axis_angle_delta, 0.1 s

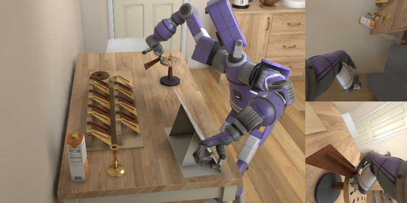R -8 -661 179, -46 22 -86, -54 -84 8, 1, tips 18 35 107, 19 57 108, 6 45 63, -10 43 56. L 752 396 333, 56 30 -78, -56 83 -9, 9, tips 17 -29 107, 18 -64 107, 6 -43 75, -10 -40 66. Base. Camera 1515 989 1147, -57 -65 -50, -76 65 1

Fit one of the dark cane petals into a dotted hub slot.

right position: 0.0 0.0 -0.6; rotation: 0.87 0.43 0.25 2.0; gripper: 0.0; thumb: 0.2 1.8 -1.1; index: 0.4 -1.8 -1.3; middle: 0.0 0.0 0.0; ring: 0.0 0.0 0.0
left position: 0.0 0.0 0.0; gripper: 1.0; thumb: 0.0 0.0 0.0; index: 0.0 0.0 0.0; middle: 0.0 0.0 0.0; ring: 0.0 0.0 0.0
